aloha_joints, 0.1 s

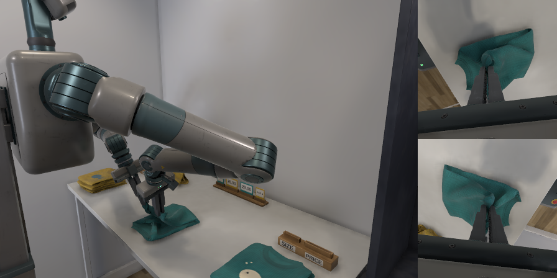R joints 63 33 -111 141 -153 75 24, 350 -44 100, 23 34 -91, -97 -1 -24, 7. L joints 56 39 -103 143 -152 76 15, 350 70 100, 23 -34 -91, 97 0 24, 5. Torso joints 841. Base. Camera -114 -859 582, 64 73 -22, 75 -66 -2
[0.975, 0.689, -1.796, 2.488, -2.654, 1.328, 0.269, 0.04, 1.104, 0.575, -1.940, 2.465, -2.666, 1.308, 0.423, 0.05, 0.841, 0.000, 0.000, 0.000]

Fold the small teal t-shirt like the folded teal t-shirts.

[0.905, 0.690, -1.831, 2.450, -2.767, 1.300, 0.265, 0.00, 1.034, 0.573, -1.977, 2.427, -2.780, 1.300, 0.422, 0.05, 0.841, 0.000, 0.000, 0.000]
